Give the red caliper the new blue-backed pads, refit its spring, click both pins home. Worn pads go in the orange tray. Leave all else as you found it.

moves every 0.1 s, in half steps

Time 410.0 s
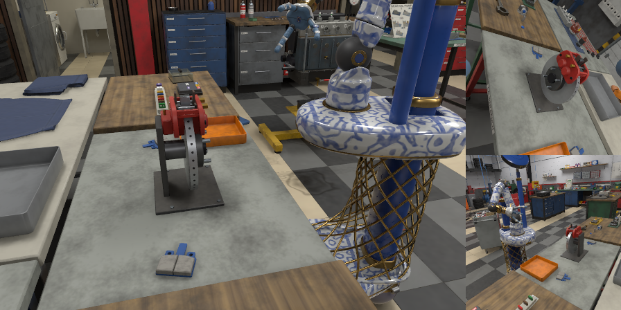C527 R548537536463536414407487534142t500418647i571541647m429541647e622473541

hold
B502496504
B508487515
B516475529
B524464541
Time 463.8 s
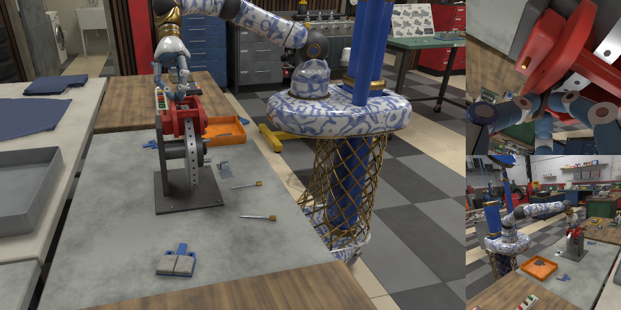C527 R467565458515580442597500525009t500488647i511507647m489507647e496518568

Rt500508496i491494494m509494495
Rt500515491i483489487m516490488
Rt500520488i479486484m521487484
Ri483487487m517487487
Rm516487488
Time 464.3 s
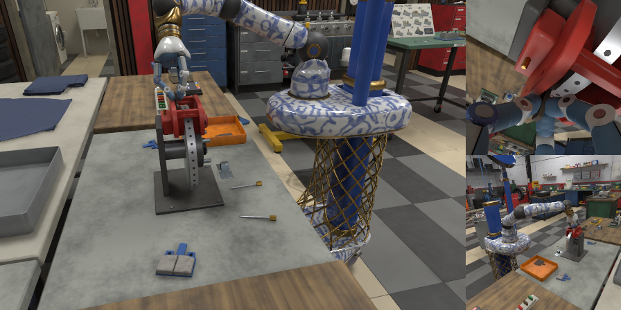C527 R467565458515580442597500525001t500490646i506505644m494505644e496518567

Rt500519489i484487488m515487488
R500496500
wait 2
Rt500520488i485486488m514486488
R500498503
hold
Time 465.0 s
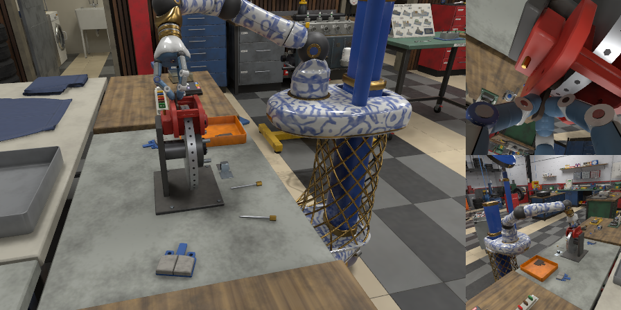C527 R467565458515580442597500525001t500490646i506505644m494505644e496518567

R502492501
R502482501t500519488i486485488
R502472501
R503466500i487485488m513485488
R503454500
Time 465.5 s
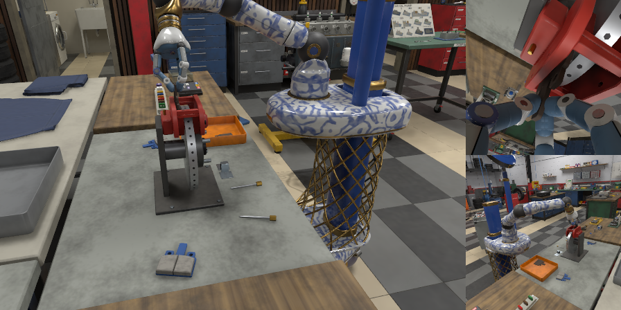C527 R468558458515580442597500525001t500489646i506504644m494505644e497515567

R502442501
R500436503500502500500
R500436503e511480491
R495444511498510506500t500520488i488485489m512485489e513476509
R484460526498524513500
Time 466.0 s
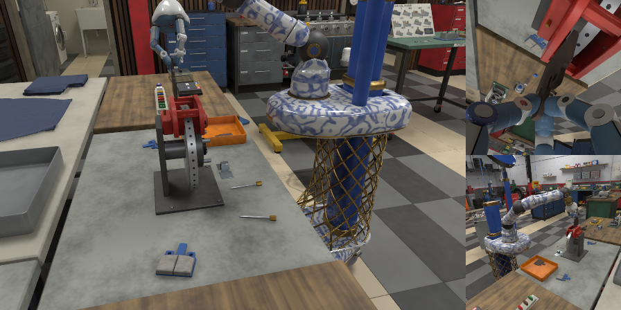C527 R466543460508580441598504519001t500489646i506504644m494504644e501509566

R477470536499534519500
R474476540499540522500
R475482546498542520500
R476488554498544520500
R478502565497546518500t500521487i489485490m511485490
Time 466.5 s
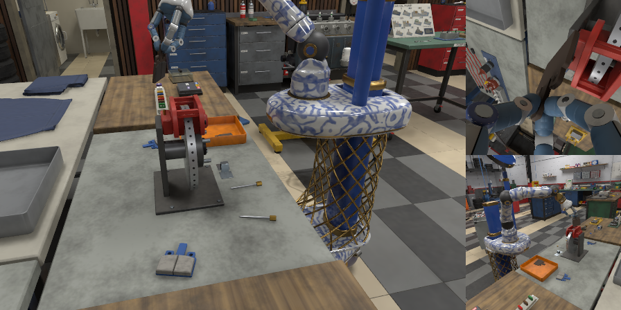C527 R458538473469577444595522479001t500489646i506504644m494504644e516492578

R485518577496546512500
R491532589495546507500
R496542595496544502500
R501548596497540498500
R504552596495536497500
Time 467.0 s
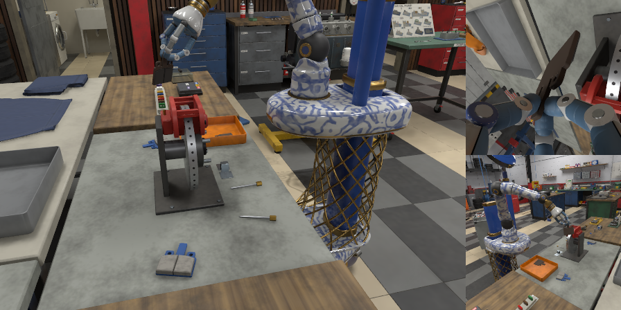C527 R455549499446574459577524441001t500489646i506504644m494504644e540477582

R506554595493534495500i490484490m510485490
R509554592493532493500
R507556591494532491500
R509558592494530491500
R510558590494530491500t500522486i491484491m509485491
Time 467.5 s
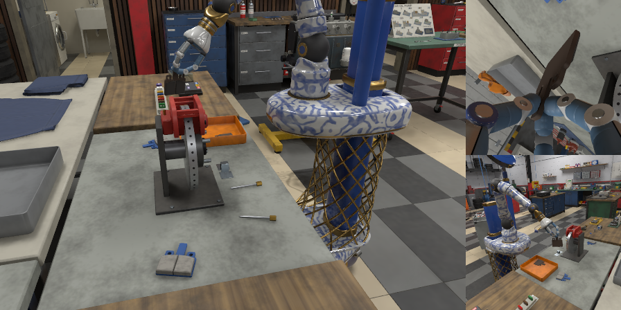C527 R458565525441575471557514419001t500489646i506504644m494504644e553472578

R510558590494530491500
R510556590493528493500
R510556590493530493500
R510554590494530491500
R509554587494528491500i492484491m508484491
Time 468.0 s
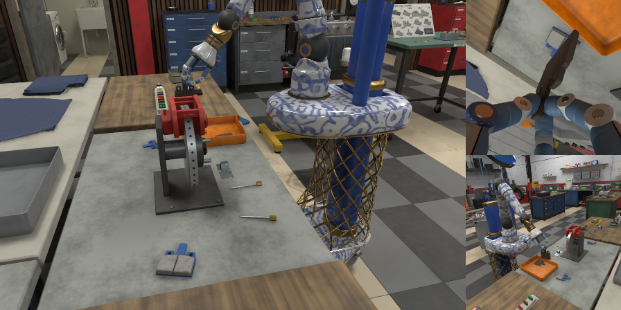C527 R461581550440578482533504406001t500489646i506504645m494504644e553472573

R506560578493526493500
R505562555496520495500
R503554534500512497500
R501542516
R501526506
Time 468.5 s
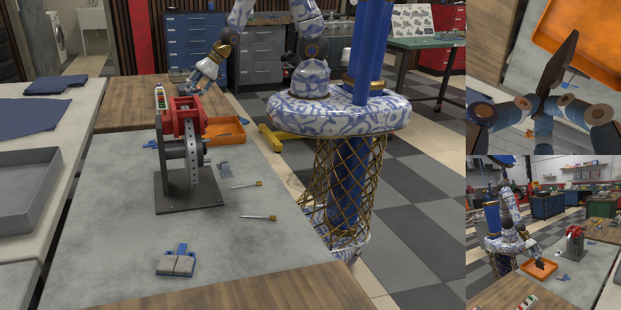C527 R462596562441580487521500402001t500489646i506504645m494504644e541475572

hold
R501500498
hold
hold
hold
R502512501502500501500
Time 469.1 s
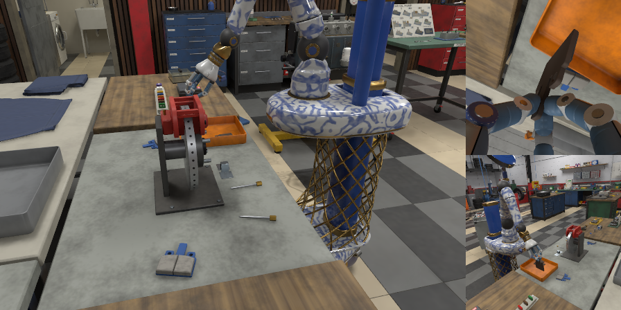C527 R462597562441580488521500402001t500489646i506504645m494504644e540476571

R503530502506500502500
R505542503509500501500
R505548506510502502500t500523485m507484491
R506546502512502504500
R506538495515500503500
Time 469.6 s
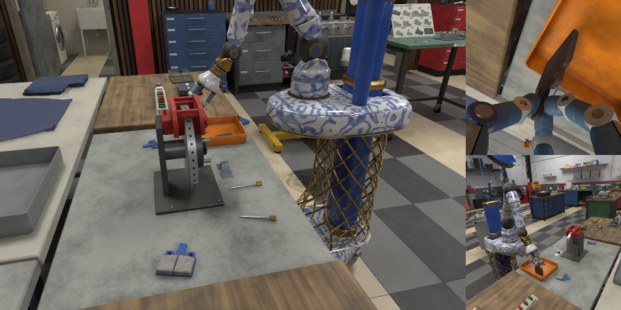C527 R463607563440580494520508402001t500489646i506504645m494504644e529481564

R508528489519500504500
R506518485521502505500
R503510485517502504500
R502506490510500502500
R503504495507500500500
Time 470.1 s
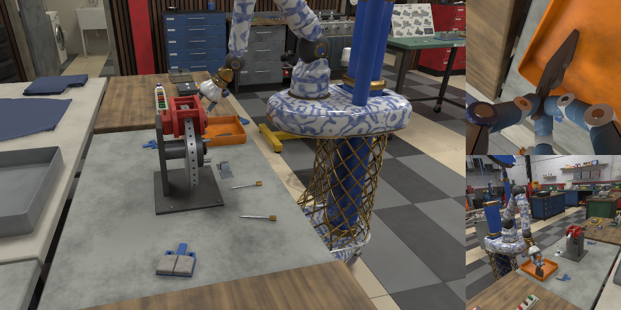C527 R464613560437577507520525405001t500489646i506504644m494504644e524485551

hold
Ri493485492
hold
R500502500t500522486i494486493m506486493
R502506494506502499500t500519488i496488494m504488494
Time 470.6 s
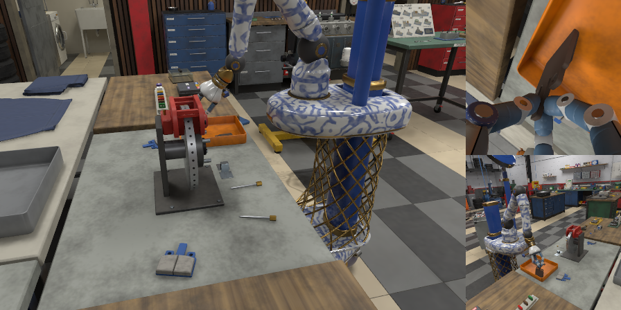C527 R464613560437577509520527406001t500489646i506504644m494504645e525486549

R503510485514504498500t500517490i497490496m503489496
R505520472526504494500t500515491i498491497m503490496
R507528466536506491500t500514493i499492498m502491497
R507530469531508490500m502492497
R504526473526508491500t500513493i498493497m501491497
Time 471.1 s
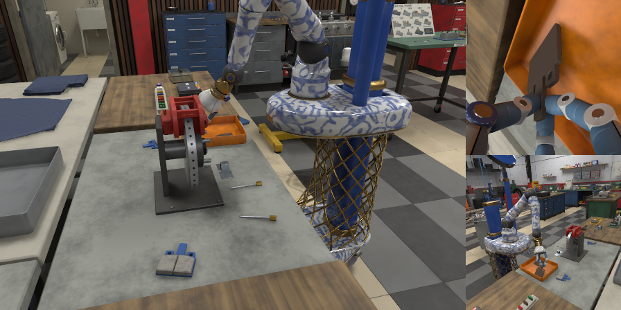C527 R465617554441575529518547414003t500489646i507504645m494506645e530494523

R508528481524510487500t500512494
R511532481523512484500i498493497m500490497
R503528475518510488500e631696328
R496518468513508492500e613700384
R499522477514512488500t500511495
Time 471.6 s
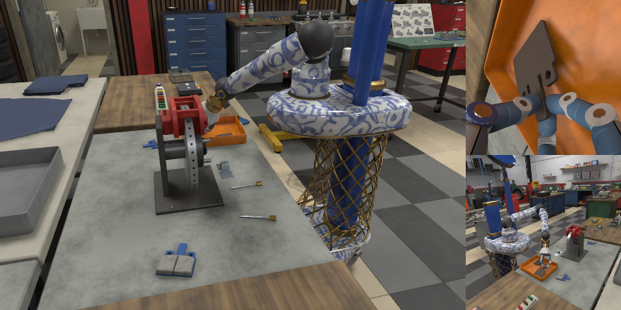C527 R466623548453573550516562424005t500489646i508506646m494508646e555534484

R502530484515514486500
R504530488511512488500i496492496
R503526492505510489500
R502518497500508493500
R502514501498504496500
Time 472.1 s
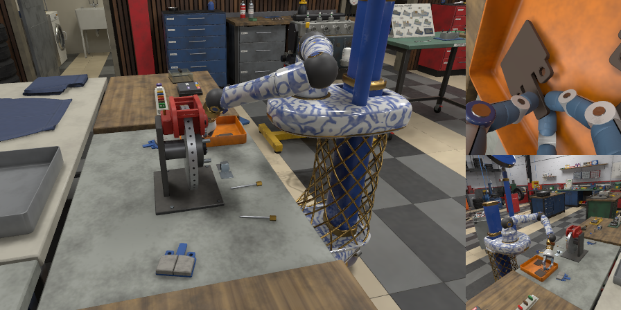C527 R466628545464571560515568428008t500486647i511503647m494508646e559554481

hold
Rt500511495i495496496m499490497
Rt500508497i497498498m499494499
R502512501t500504499i499499500m499497500
Rt500501500i500501500m500501500
R502510501t500499500i501501500m499501500
R502510501t500499500i502502500m498502500
R503508500t500499499i503503500m497503500
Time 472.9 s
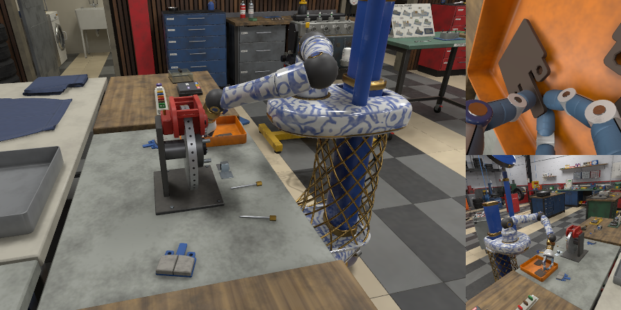C527 R466628545464572560515568428009t500483647i512502646m493507646e559554481

Rt500498499i505505501m494505501
R503506500t500493499i511511501m487508501
R501504498t500492499i512512502m485508502
Rt500496499i513514502m484508502
R502504501t500501500i512514503m487507502
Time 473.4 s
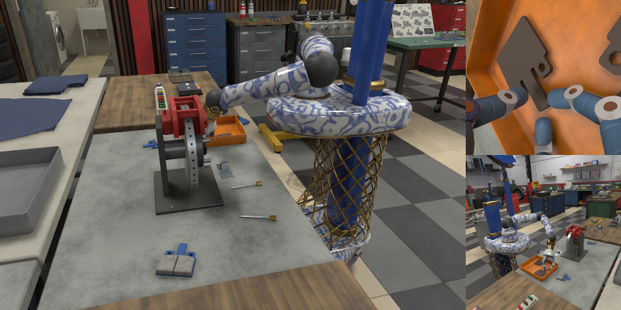C527 R467628544464572559515567427027t500474646i516504643m481511645e560553481

R502506501i512514504
Ri511515505m494504502
Ri511515505m497503502
Ri511516506m499502502
Ri511517506m501502501
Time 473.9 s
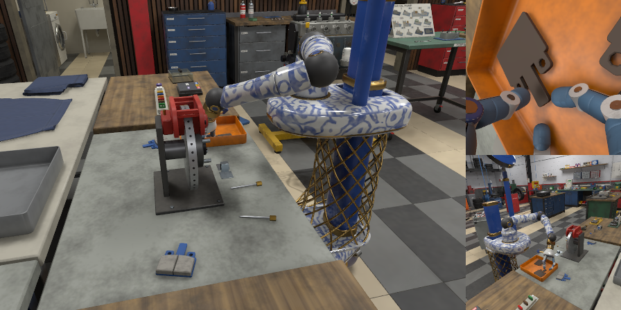C527 R467628544464572559515567427032t500477647i519506643m474513647e560553481

Ri511518506m502502501
R500508503t500501500i509516505m501502500
R502498504i501507504m506498500
R501482506t500502499i501505502m504498498e503488500
R499460509t500508497i492498498m511493496e506476499
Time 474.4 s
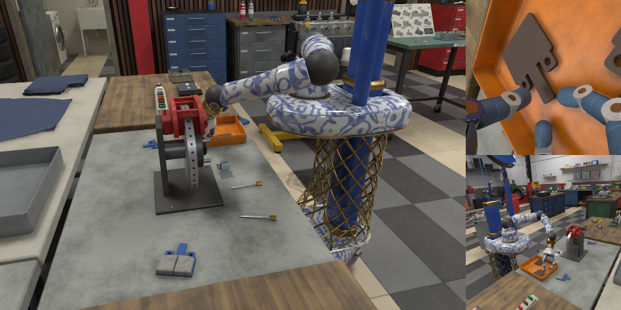C527 R467624544465573559515567427030t500479646i521512647m479512646e560552481

R499442512t500514494i483490491m517490491e504464501
R500450510t500513494i483490491m517491492
R501466506t500493503i505503503m496503503
R499482504
hold
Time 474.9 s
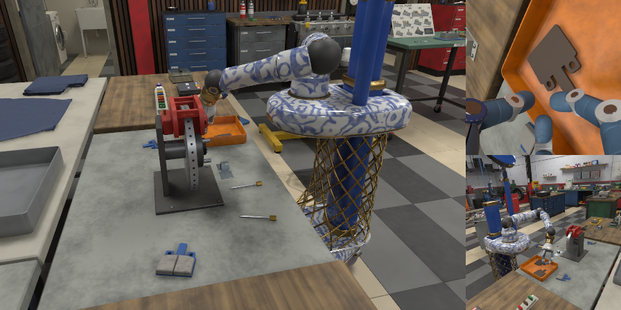C527 R467614545465573559515566427017t500482645i514508644m486508644e561544481

hold
Rm498501501
hold
hold
hold
R498502499
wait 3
Rt500498501i502501501m498501501
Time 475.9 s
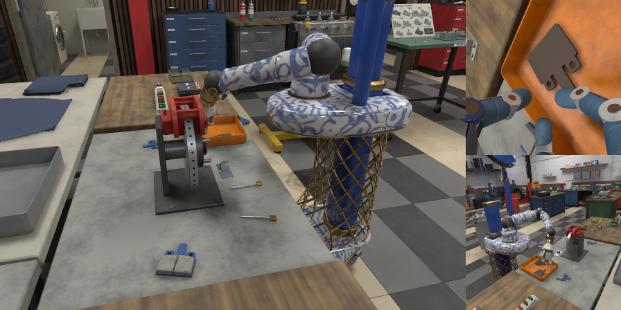C527 R466615545465573559515567427027t500478647i518511646m481511647e560545481

Rt500487504i512507504m488507504
Rt500466505i530517505m470517505
Rt500453501i544525501m456525501
Rt500457497i541524496m459523496
Rt500472495
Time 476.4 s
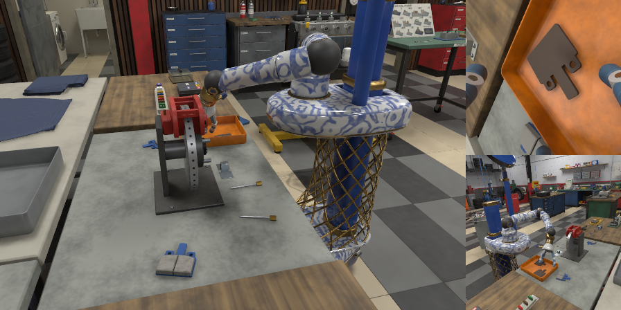C527 R466615545465573559515567427130t500427650i563536649m437537650e560545481

Rt500486496
hold
Rm498501499
hold
hold
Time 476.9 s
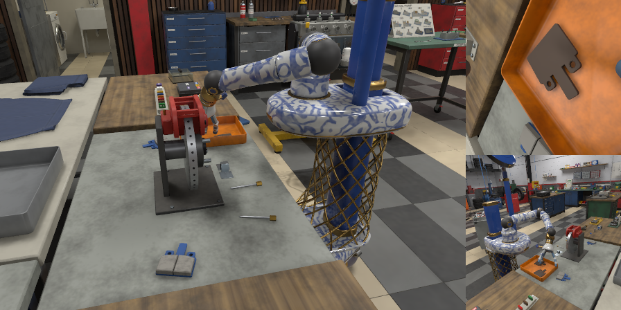C527 R466615545465573559515567427142t500418647i570541647m429541647e560545481

R486496495490502500500t500508500i496497500m504498500
R467494491476506500500t500513500i491495500m509495500
R443492487460510501500t500512500i490494500m510494500e422426531
R425486481447512502500t500508500i490495500m509495500e403408551
R419484480440512502500t500506500i491494500m509495500e396408568
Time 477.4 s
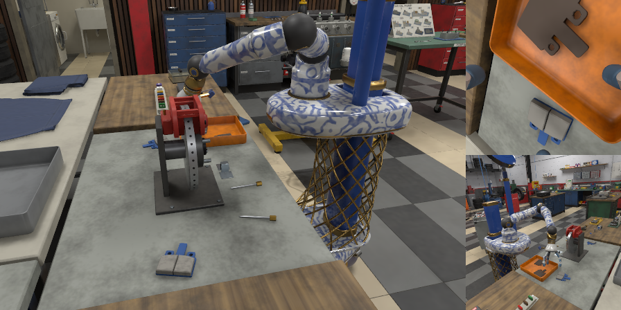C527 R453613541468588535508539408119t500433647i558534647m441534647e545530488

R419484482440512502500i490494500m510495500e402422577
R431486483450510502500t500505500i492495500m509495500e419444570
R446488486459508503500t500506500i496498500m503498500e440462558
R453492487464506502500t500507500i497499500m503498500
R456500489467506501500t500501500i493496500m506496500
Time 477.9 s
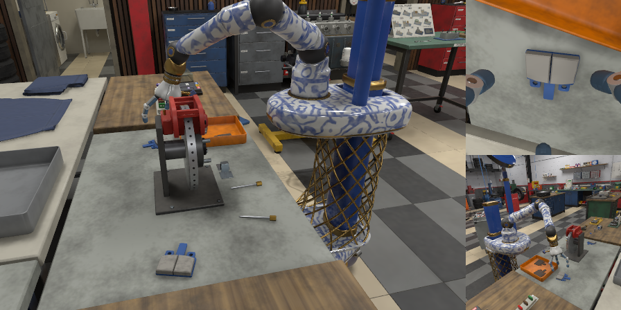C527 R437611536469595502499502400101t500441647i550529647m449529647e524517506

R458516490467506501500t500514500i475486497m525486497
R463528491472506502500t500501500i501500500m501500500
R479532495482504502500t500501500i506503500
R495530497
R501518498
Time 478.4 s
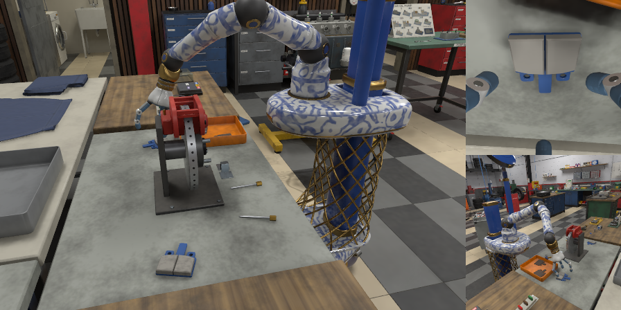C527 R430619534468593484495482402093t500444647i547527647m453527647e514519515

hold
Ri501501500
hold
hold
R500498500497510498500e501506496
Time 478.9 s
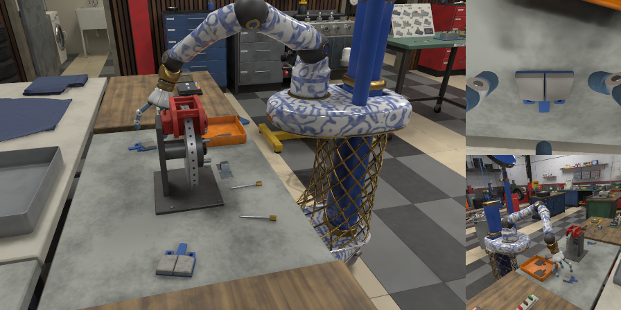C527 R430619534468593484494481402095t500444647i548528647m452528647e514519515

R497496498488522496500
R492494497480536493500
R491490499474548492500
R491488496471554492500
R491488496470556491500e495498507
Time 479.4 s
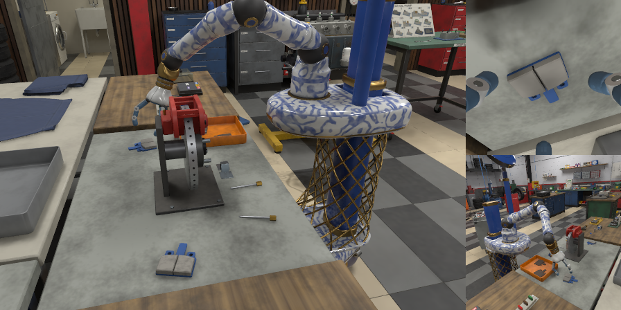C527 R428617533466592479459465416095t500444647i548528647m452528647e513518517

R491490496470554491500
R490490493470554491500
R489488495470556491500
R491488496471556492500
R492490494472554490500e503492502
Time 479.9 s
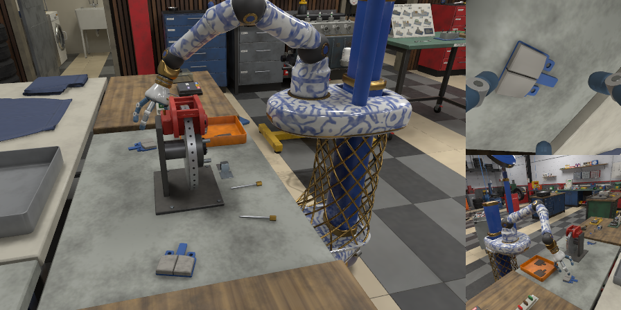C527 R425614531459587473419452467095t500444647i548528647m452528647e512516519

R492490494470554491500e502494501
R491490496471552492500e503492502
R491490496474550492500e505490503
R491490496476546493500e504492501
R493492495476544493500
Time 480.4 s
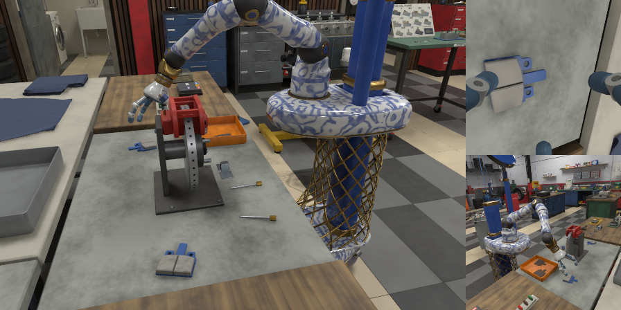C527 R422611530453584472412456516095t500444647i548528647m452528647e513514519

R493498495474548492500
R492502494474550492500
R492512494477542494500
R495524497483530496500
R496528499491516499500
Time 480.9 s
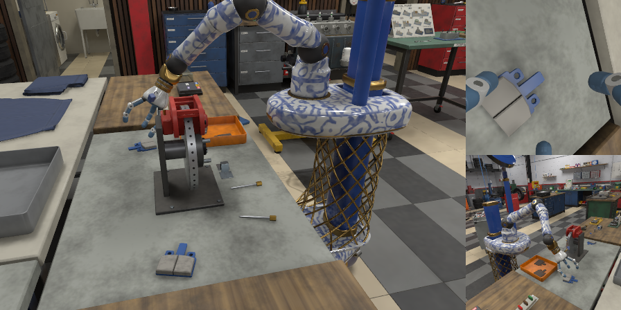C527 R420614529447581475425470559095t500444647i548528647m452528647e513514519

R498526499497506500500
R500518500
hold
hold
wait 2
R500516500500498500500e496516495
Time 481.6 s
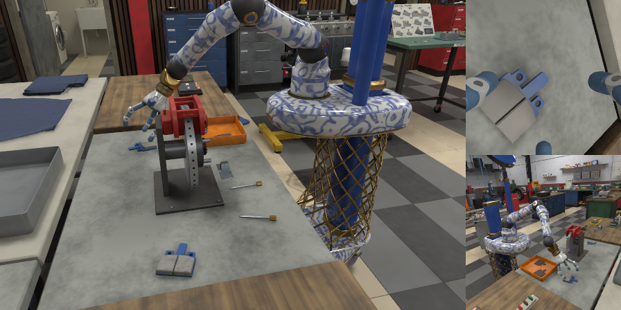C527 R420618529447581475427470561095t500444647i548528647m452528647e512516519

R500532500500496500500e490528493
R500536500503496500500
R502530501
R503524500
R500518500t500502500i498499500m502499500
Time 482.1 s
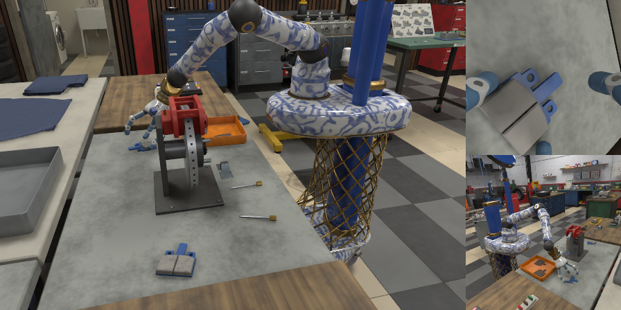C527 R420626529447581475425470559095t500444647i548528647m452528647e509522518

Rt500508500i493496500m506496500
R500504500500502500500t500511500i490494500m510494500
R498502499499502502500t500510499i490494498m510494498
R500500500497502500500t500501499i497498499m503498499
Rt500506499i493496499m509493499
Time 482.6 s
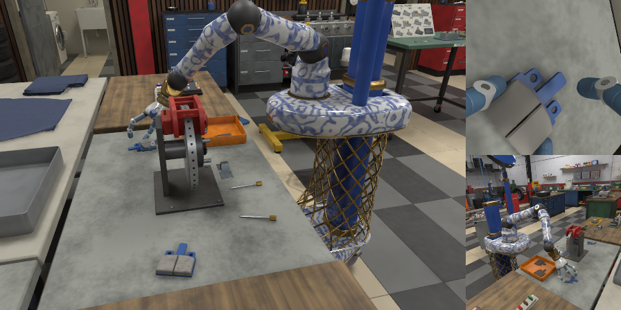C527 R420627528447581475426470560078t500452647i538522646m458525647e509523518

Rt500513498i487492498m516488497
R500498500t500515498i484491497m518487497
Rt500519497i485491496m520485495
Rt500519496m519483494
Rm517481495
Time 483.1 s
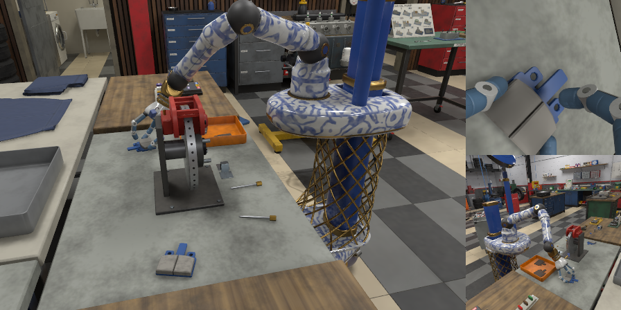C527 R420627529447581474426471561061t500454647i521512642m464528646e509523518

Rm516479495
hold
R502496501t500513498i505503502m510480497
Rt500509499i509505503m505483498
Rt500507500i511507504m503486499
